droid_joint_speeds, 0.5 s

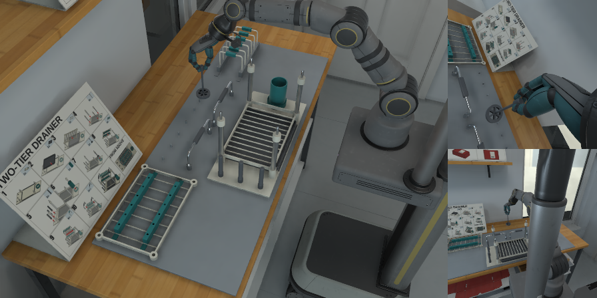R joints -7 35 -6 62 24 50 -34, 639 85 258, 1 0 -100, 89 45 1, 6, tips 13 29 104, 21 48 106, 5 48 105. Torso joints 577. Base. Camera 158 1127 1141, 25 -63 -74, -93 -36 0

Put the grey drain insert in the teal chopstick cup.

[0.46, -0.01, 0.02, 0.02, 0.17, 0.13, -0.36, 1.00, 0.000, 0.000, 0.000, 0.000, 0.000, 0.000, 0.000, 0.000, 0.000, 0.000, 0.000, 0.000, 0.000]
